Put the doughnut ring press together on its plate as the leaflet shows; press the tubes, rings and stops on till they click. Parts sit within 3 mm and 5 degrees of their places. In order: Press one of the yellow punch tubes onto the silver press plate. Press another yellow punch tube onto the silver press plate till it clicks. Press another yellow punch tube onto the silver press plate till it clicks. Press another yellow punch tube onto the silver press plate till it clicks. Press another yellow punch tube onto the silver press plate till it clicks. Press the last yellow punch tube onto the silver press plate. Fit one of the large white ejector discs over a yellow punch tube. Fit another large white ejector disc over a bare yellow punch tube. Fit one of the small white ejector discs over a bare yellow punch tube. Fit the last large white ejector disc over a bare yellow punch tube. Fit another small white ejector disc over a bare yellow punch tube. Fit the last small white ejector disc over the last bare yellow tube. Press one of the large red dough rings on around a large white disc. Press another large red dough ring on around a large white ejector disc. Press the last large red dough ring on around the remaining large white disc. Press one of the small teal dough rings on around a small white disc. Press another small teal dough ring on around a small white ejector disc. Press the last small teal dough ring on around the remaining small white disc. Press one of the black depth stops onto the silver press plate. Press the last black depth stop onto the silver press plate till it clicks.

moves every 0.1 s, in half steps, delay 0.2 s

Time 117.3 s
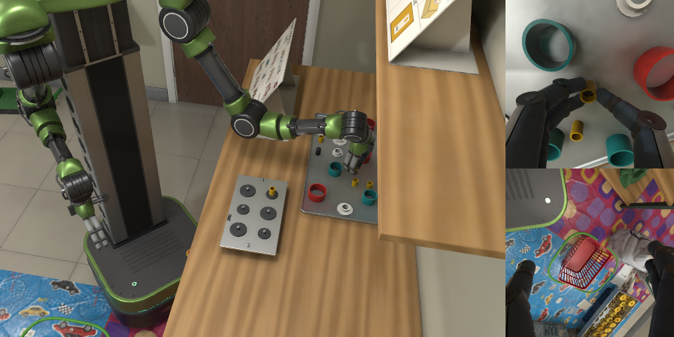C546 R381831491520594472554466423126t500425646i512574647m488574647e333749561 L597787535500600500573500569010t500514645i512487646m488488647e507754554

L427448445500532500500
L402460427500540500500
L392466421500546502500t500494498i500506498
L387474419500548502500t500493498m500506498
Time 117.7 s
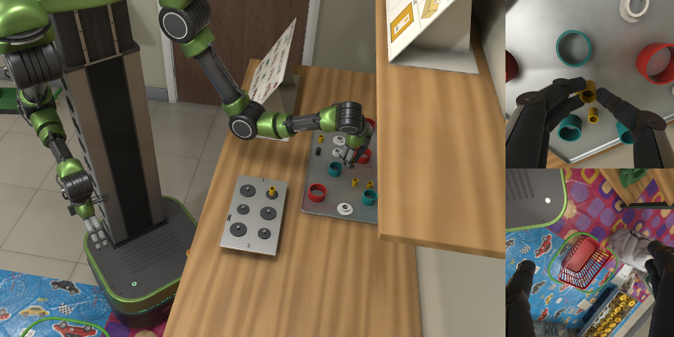C546 R381831491520594472554466423126t500425646i512574647m488574647e333749561 L592778532501600500577500563010t500514645i512487646m488488647e504756552

L387478419500548502500t500492497i500507498m500507497
L385484417500548500500
L385488417500548502500
L385494415500548502500
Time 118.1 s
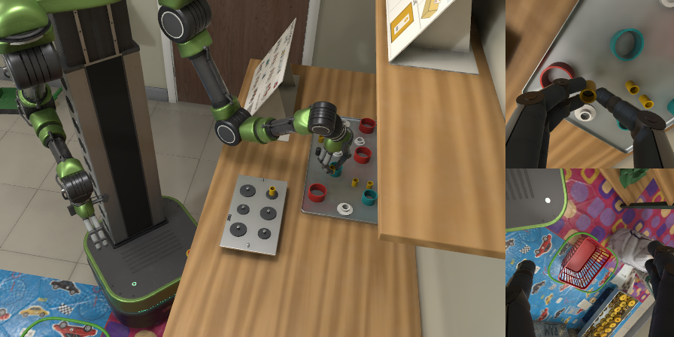C546 R381831491520594472554466423126t500425646i512574647m488574647e333749561 L574772519501600500591499540009t500514645i512487646m488488647e493761550

L387496417500548502500
L387500417500548500500
L387500417500548500500
L385502417500548502500
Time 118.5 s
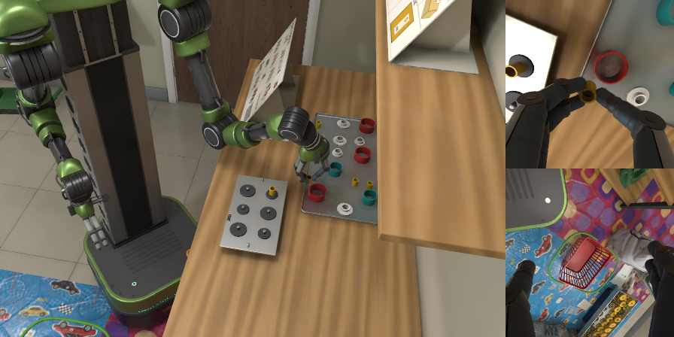C546 R381831491520594472554466423126t500425646i512574647m488574647e333749561 L552770504501600500600499509009t500514645i512488647m488489646e483764549

L385502417500548502500
L385504417500548502500
L387502415498548500500
L387506415498550502500
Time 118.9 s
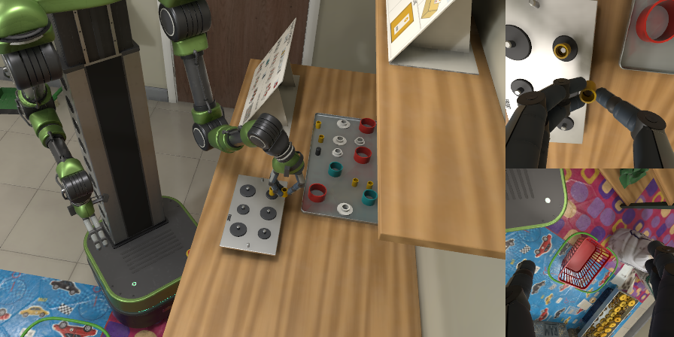C546 R381831491520594472554466423126t500425646i512574647m488574647e333749561 L532770490501600501598499481009t500514645i512488647m488489646e475766548

L387508419500548502500
L396516426500544502500
L412522436500538502500
L440530457498524502500
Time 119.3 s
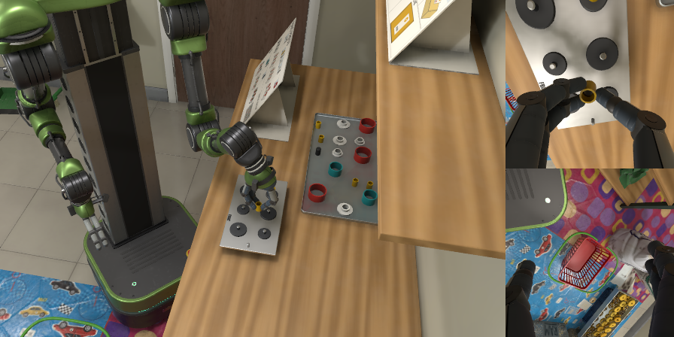C546 R381831491520594472554466423126t500425646i512574647m488574647e333749561 L513770476501600500588499453009t500514645i512488647m488489646e469766546

L469532476498514500500
L489526489
hold
hold
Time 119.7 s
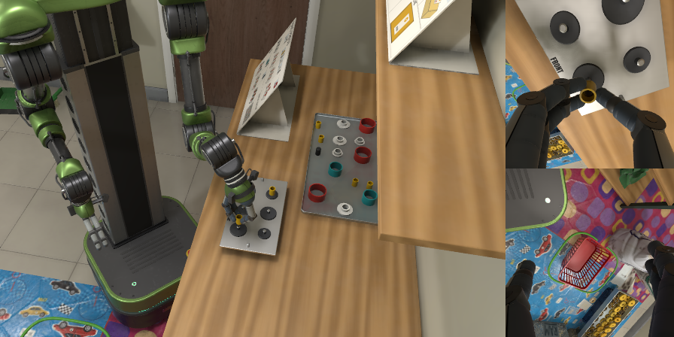C546 R381831491520594472554466423126t500425646i512574647m488574647e333749561 L501775467500600500579500438009t500514645i512488647m488489646e466767546

hold
hold
hold
L502504498504500503500
L501508496509500505500
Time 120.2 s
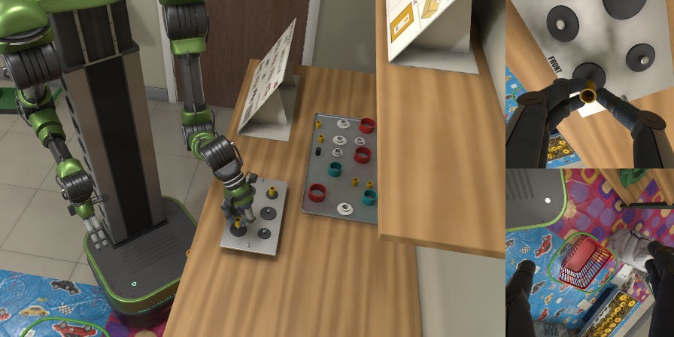C546 R381831491520594472554466423126t500425646i512574647m488574647e333749561 L500776467501600500578499438009t500514645i512488647m488489646e465767547

L501512496509500505500
L500516496506500503500
L500520498
L500522498t500495498i500506498m500505498
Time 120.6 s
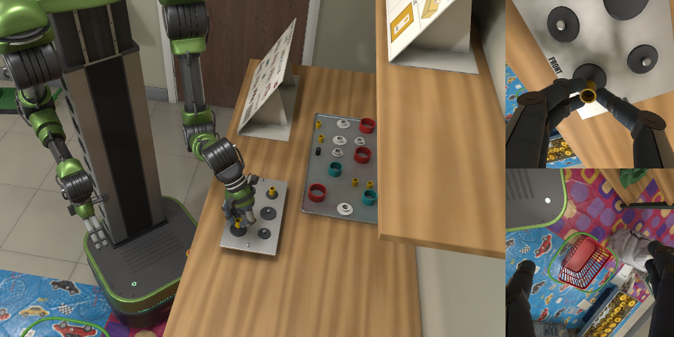C546 R381831491520594472554466423126t500425646i512574647m488574647e333749561 L501777467498600503578503438009t500514645i512488647m488489646e466766545

L500520498t500498499i500502499m500502499
Lt500501500i500499500m500499500
Lt500502500i500498500m500498500
L500498496t500502500i500497500m500498500
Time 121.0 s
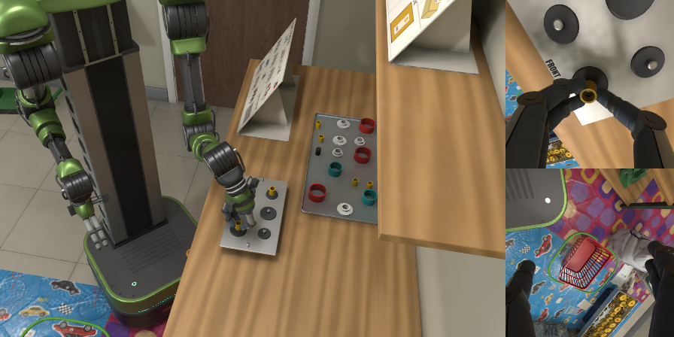C546 R381831491520594472554466423126t500425646i512574647m488574647e333749561 L501780467498600504578504438010t500515645i512487647m488488647e466767546

L500484498496500497500i500498500m500498500
L500470498491500495500
L498472498491500495500t500499500i500498500m500498500
Lt500497501i500505500m500505500
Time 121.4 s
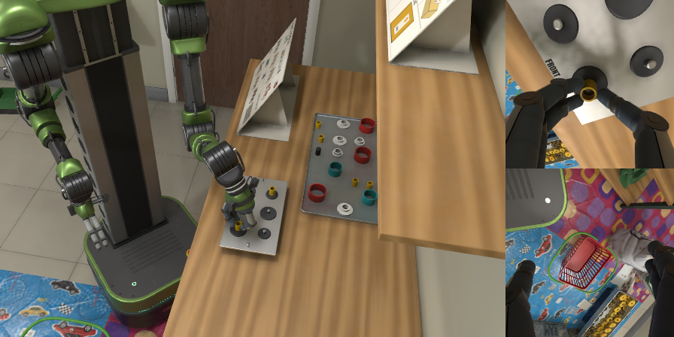C546 R381831491520594472554466423126t500425646i512574647m488574647e333749561 L501779467499600503578503438015t500517645i512485647m488486647e466767546

L500498498t500496501
L500506498t500496500i500506500
Lt500494500i500506500m500506500
L500510496t500494500i500506500m500505500
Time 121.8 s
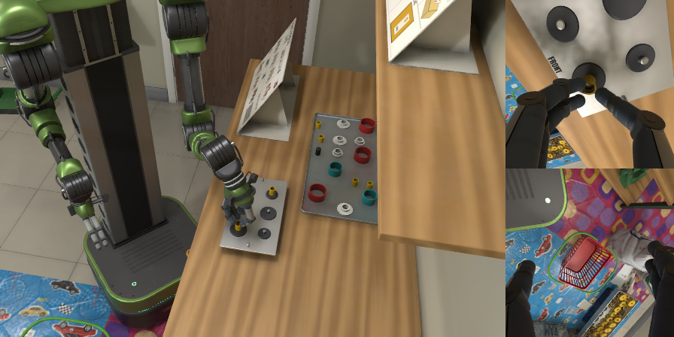C546 R381831491520594472554466423126t500425646i512574647m488574647e333749561 L501776467500600500578499438009t500514646i512488647m488489647e465767547

L500516496t500495500i500506500m500505500
L500526496t500499499i500502499m500501499
L500534498t500497498i500504498m500503498
L500542498t500494497i500507497m500505497
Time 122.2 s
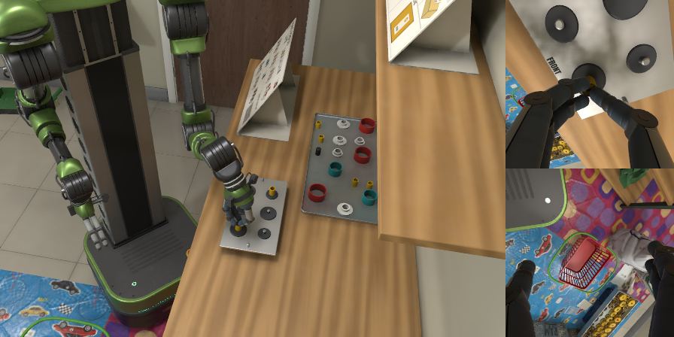C546 R380831491520594472554466423126t500425646i512574647m488574647e333749561 L501777467500600499578499438000t500509646i512492648m488493647e465767547

L500540498t500493497i500509496m500508497
L500536498
L500520498
L500500498m500508497
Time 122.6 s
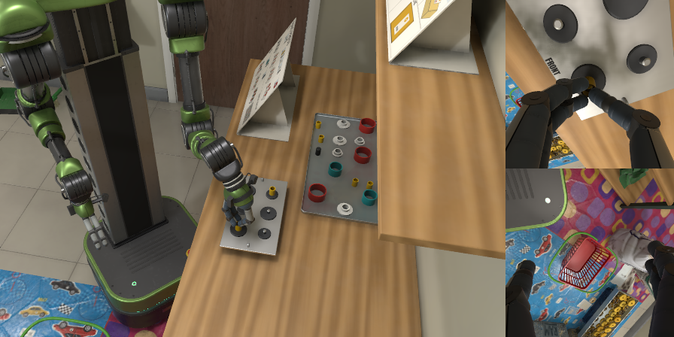C546 R380831492520594472554465423126t500425646i512574647m488574647e333749561 L501778467501600498578498438000t500508644i512490647m488492647e465767548

L500482498t500497499i500506498m500504498
L500466498t500504501i500499499m500497499
L500464498t500509502i500494500m500492500
L498478498t500510502i500492500
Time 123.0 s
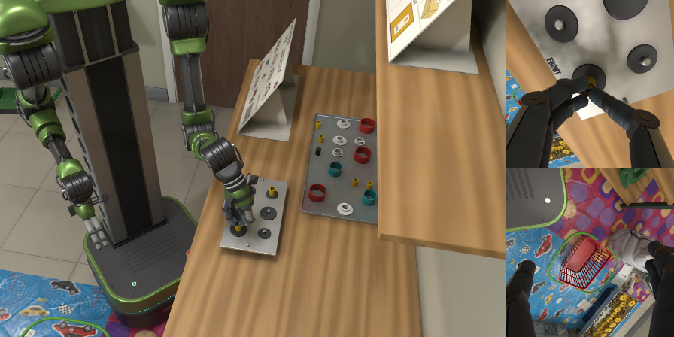C546 R381831491520594472554466423126t500425646i512574647m488574647e333749561 L501777467500600500578500438000t500507644i512490647m488492647e465767547

Lt500507501
Li500497500m500497500
hold
hold
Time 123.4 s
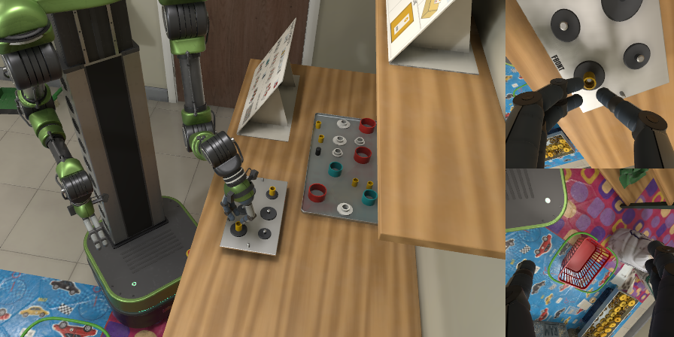C546 R380831491520594472554466423126t500425646i512574647m488574647e333749561 L501773467500600500578500438016t500517645i512484646m488484647e466766545

hold
hold
L500504496
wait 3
L515500508500496500500t500503500i500496500m500497500
L537500520500490500500
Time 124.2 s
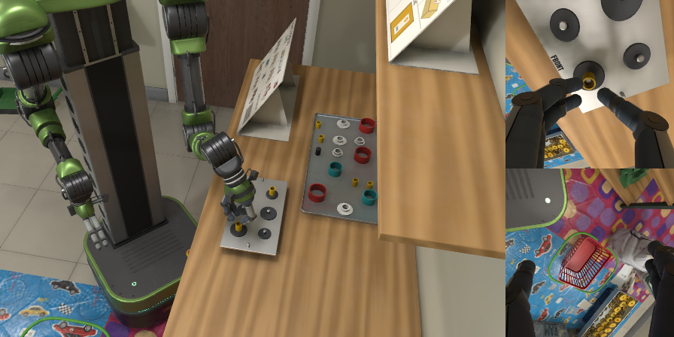C546 R381831491520594472554466423126t500425646i512574647m488574647e333749561 L501773467500600500578500438017t500518645i512484646m488484647e466766545

L567500538500482500500t500503500m500497500
L591500549500478500500
L608502559502474500500
L615502565502472500500
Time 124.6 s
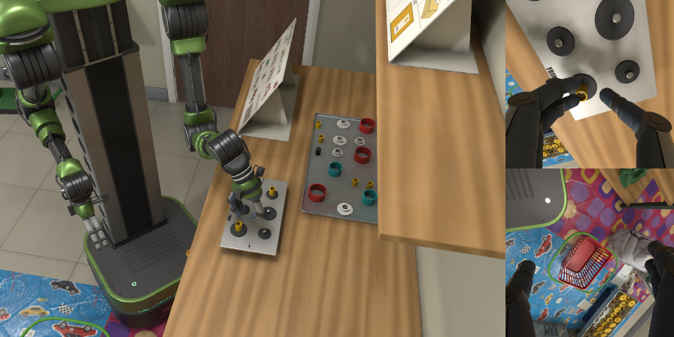C546 R381831491520594472554466423126t500425646i512574647m488574647e333749561 L508773471500600499582500443023t500521645i512480646m488481647e467766546

L617502566502470500500
L617500568500470498500
L619500566500470498500
L619502566500470498500
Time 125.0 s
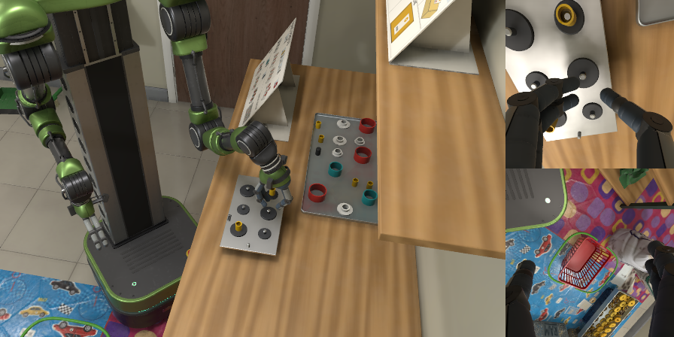C546 R381831491520594472554466423126t500425646i512574647m488574647e333749561 L528773483499600500591500458024t500521645i512480646m488480647e473766548

L619502566502470500500
L617502566502472500500
L617500568502472498500
L617500568502472498500
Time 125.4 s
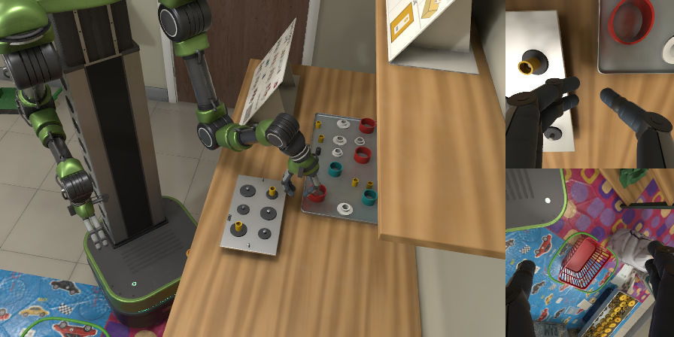C546 R381831491520594472554466423126t500425646i512574647m488574647e333749561 L548773495499600500597500474024t500521645i512480646m488480647e480765549

L619502568502470498500
L619504566500470498500
L619508566500470498500
L615514565500472498500
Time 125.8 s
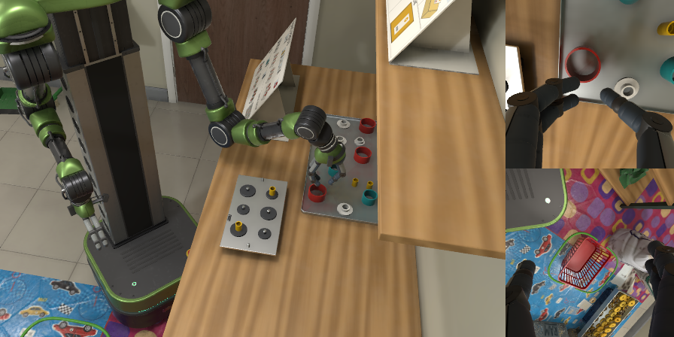C546 R381831491520594472554466423126t500425646i512574647m488574647e333749561 L569773507500600500600500491024t500521645i512480646m488480647e489762550

L611528563502472500500
L600542556502474500500
L572550542502482498500
L543550523500490498500
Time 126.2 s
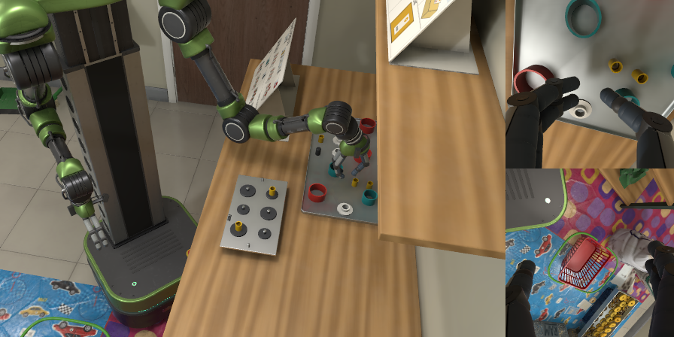C546 R381831491520594472554466423126t500425646i512574647m488574647e333749561 L589776518499600500600501508024t500521645i512480646m488480647e500757551

L517536508500496498500
hold
hold
hold
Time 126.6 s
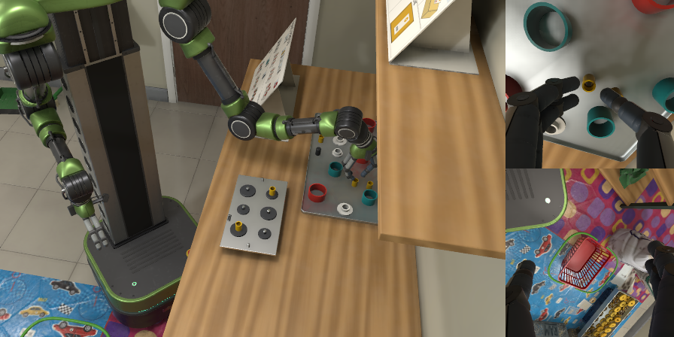C546 R381831491520594472554466423126t500425646i512574647m488574647e333749561 L596783523500600500599500515024t500521645i512480646m488480647e504756552

L499506494
L501512494
L501518494
L500522496
L500524496
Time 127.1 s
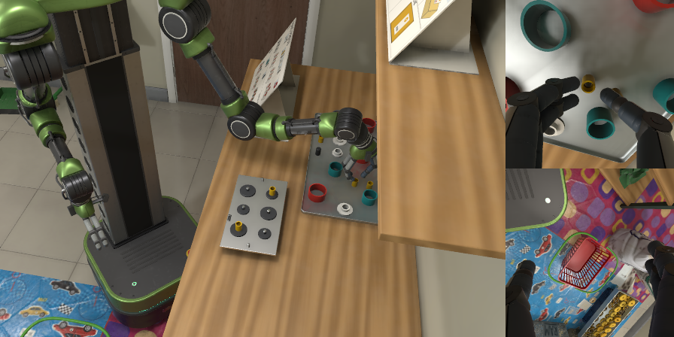C546 R381831491520594472554466423126t500425646i512574647m488574647e333749561 L596784523500600500599500515024t500521645i512480646m488480647e504756552

L500524496
L500520496
L500516498t500496500i500504500m500504500
L500510498t500495500i500505500m500505500
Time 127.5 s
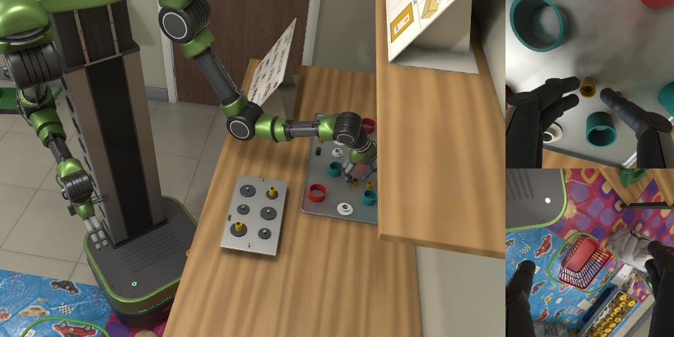C546 R381831491520594472554466423126t500425646i512574647m488574647e333749561 L597788522500600500599500515024t500521645i512480646m488480647e503756553

L500506498t500495500m500505500
Lt500495500i500505500m500505500
Lt500495500i500505500m500505500
Lt500495500i500505500m500505500
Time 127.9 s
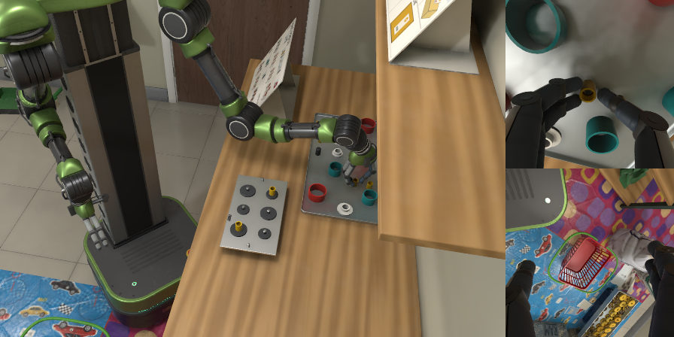C546 R381831491520594472554466423126t500425646i512574647m488574647e333749561 L597790522500600500599500515016t500517645i512484646m488484647e503757553

Lt500499500i500501500m500501500
Lt500496498i500503499m500503499
L500498498t500492496i500506497m500505497
L500482498t500490496i500507497m500506497
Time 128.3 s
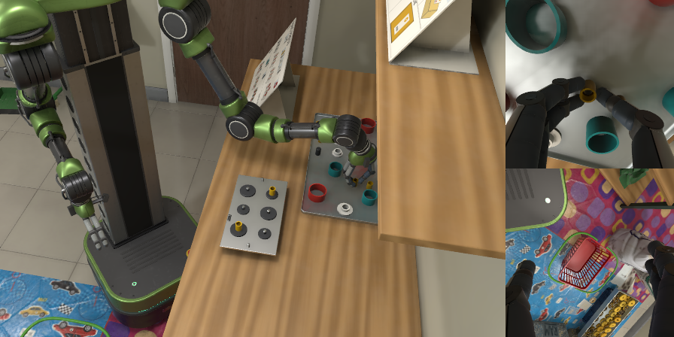C546 R381831491520594472554466423126t500425646i512574647m488574647e333749561 L596790522500600500599500515011t500515646i512486647m488487647e503757553

L498460496t500492496i500507497
L491432493t500492497i500508497m500506498
L476416485500504500500
L448416468500510500500
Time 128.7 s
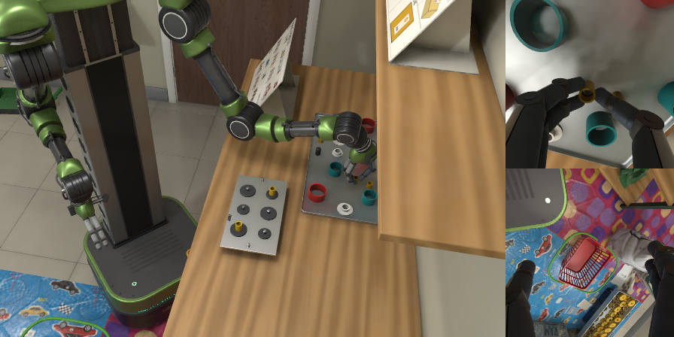C546 R381831491520594472554466423126t500425646i512574647m488574647e333749561 L596786522500600500599500515009t500513645i512486647m488488646e503756553

L417432452500516500500
L392456439502522500500
L381474434502524502500
L377488432500524502500
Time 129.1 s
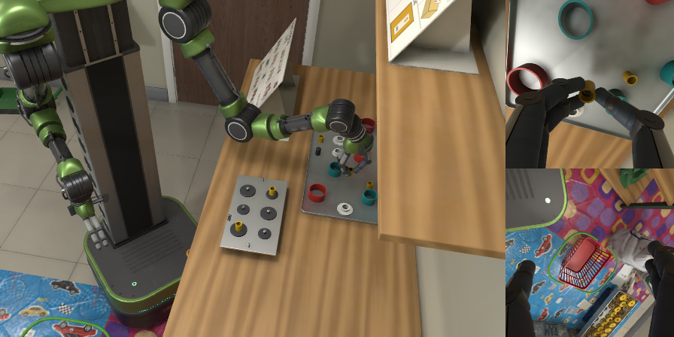C546 R381831491520594472554466423126t500425646i512574647m488574647e333749561 L587773517501600500600499509009t500513645i512486647m488488646e502756551

L377496431500524502500
L377502431500524502500
L377502431500524502500
L377504431500524502500
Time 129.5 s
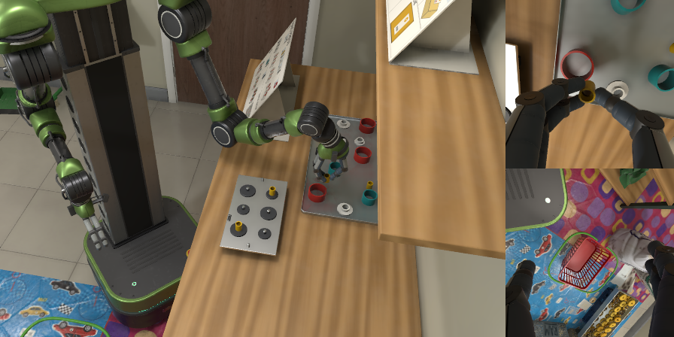C546 R381831491520594472554466423126t500425646i512574647m488574647e333749561 L566770506501600500600499495009t500513645i512486647m488488646e491761549

L377504431500524502500
L377506431500524502500
L377508432500524502500
L388514437500522500500
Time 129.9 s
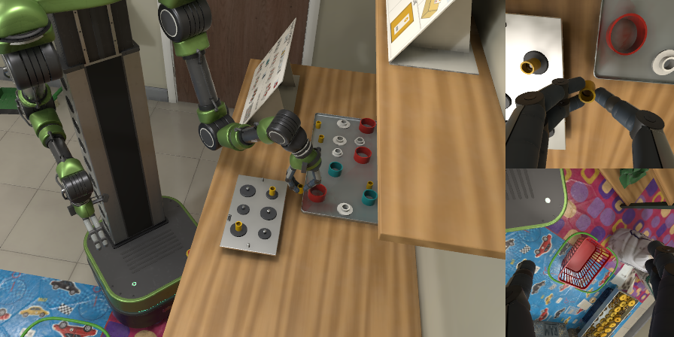C546 R381831491520594472554466423126t500425646i512574647m488574647e333749561 L545770494501600500598499480009t500513645i512486647m488488646e481764548

L405520447500518500500
L435528462500512502500
L465532478500508502500
L487526490
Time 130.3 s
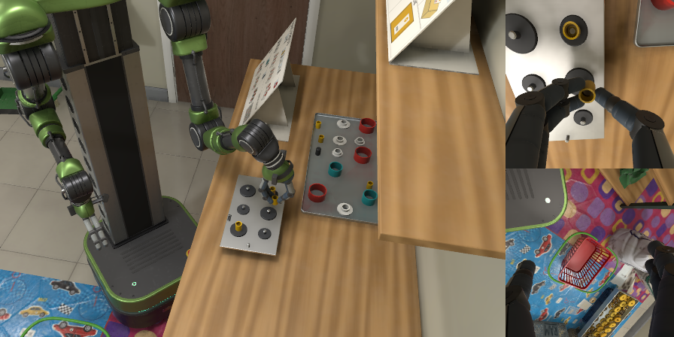C546 R381831491520594472554466423126t500425646i512574647m488574647e333749561 L526772484501600500595499468009t500513645i512486647m488488646e473766549

hold
L500506498
hold
hold
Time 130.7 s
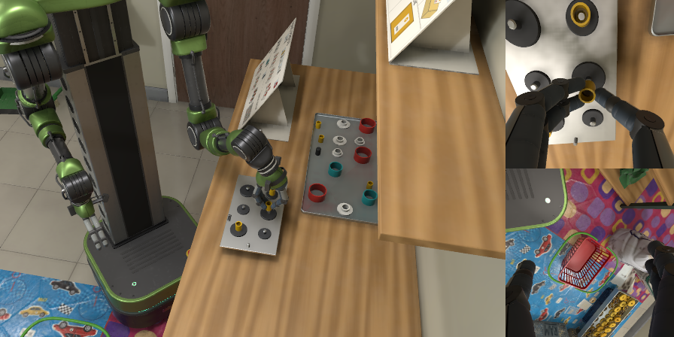C546 R381831491520594472554466423126t500425646i512574647m488574647e333749561 L523776483500600500594500466009t500513645i512486647m488488646e470767550

L502506498502500504500
L502510498507500505500
L504512498
L502514498
L500518498
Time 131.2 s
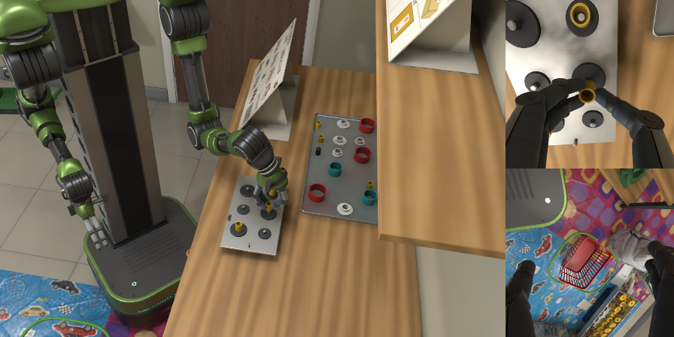C546 R381831491520594472554466423126t500425646i512574647m488574647e333749561 L523777483499600502594502466009t500513645i512486647m488488646e471767550

L500522498t500494498i500507497m500505498
L500518496t500498499i500502499m500502499
L500512496t500501500i500499500m500499500
Lt500502500i500498500m500498500
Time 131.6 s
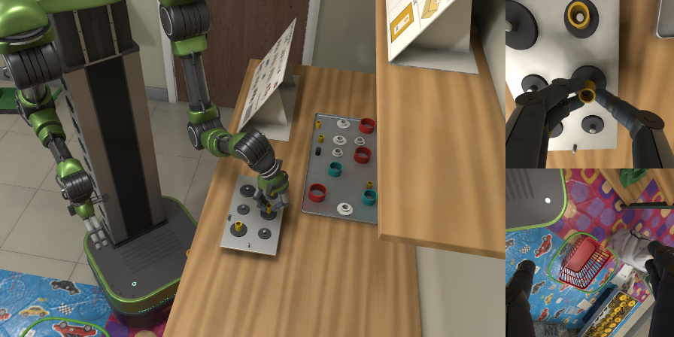C546 R381831491520594472554466423126t500425646i512574647m488574647e333749561 L524779483498600503594503466009t500513645i512486647m488488646e471767550

L500498498t500502500i500497500m500497500
L498484498498500498500
L498470500493500495500t500501500
L496472500t500501500m500499500
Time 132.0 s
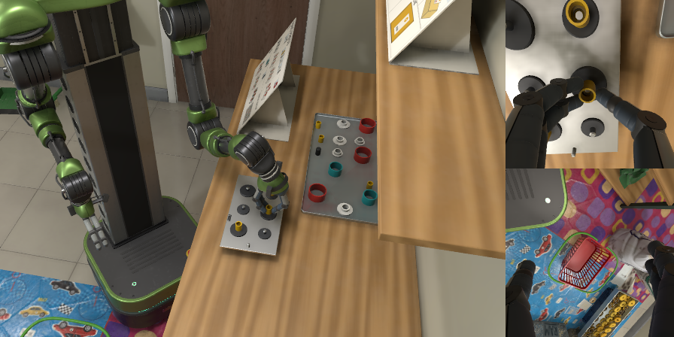C546 R381831491520594472554466423126t500425646i512574647m488574647e333749561 L524781483498600503594503466013t500515645i512484647m488486646e470767551

L498484500t500496500i500505500m500504500
Lm500505500
L500504496t500496500i500505500
L500508496t500496500i500506500m500505500
